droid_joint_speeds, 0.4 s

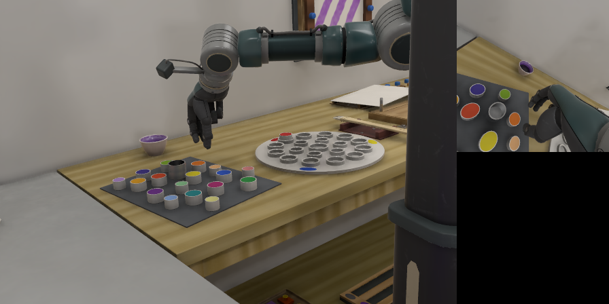R joints 26 9 -62 87 -7 -76 68, 495 82 70, 1 1 -100, 100 -7 1, 33, tips 15 23 125, 23 71 126, 6 71 125, -10 40 66, -21 39 59. Torso joints 871. Base. Camera -470 439 372, 87 -37 -31, -41 -91 -7

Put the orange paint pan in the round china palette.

[-0.01, -0.10, -0.07, -0.20, -0.06, 0.09, 0.11, 0.65, 0.000, 0.000, 0.000, 0.000, 0.000, 0.000, 0.000, 0.000, 0.000, 0.000, 0.000, 0.000, 0.000, 0.000, 0.000, 0.000, 0.000, 0.000, 0.000]
